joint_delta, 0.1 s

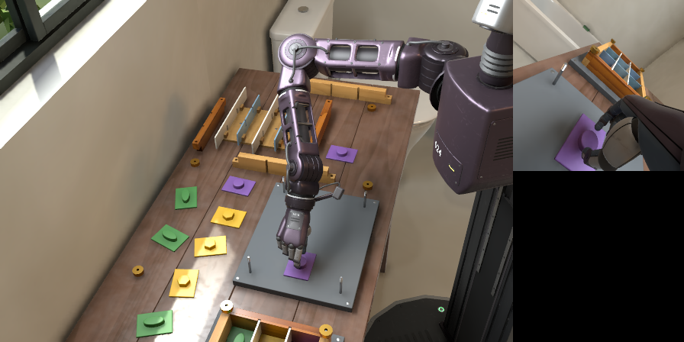R joints 89 36 -124 115 41 -28 49, 423 -16 47, -1 1 -100, 51 86 1, 16, tips 14 20 104, 13 61 105, 5 37 60, -8 34 53, -18 33 48. Torso joints 692. Base. Camera 615 807 1076, -10 -74 -67, -98 20 -7

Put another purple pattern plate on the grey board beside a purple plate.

R518566514535503462530512t499491500i499507500m500500502r500500502l500500502 B500500500
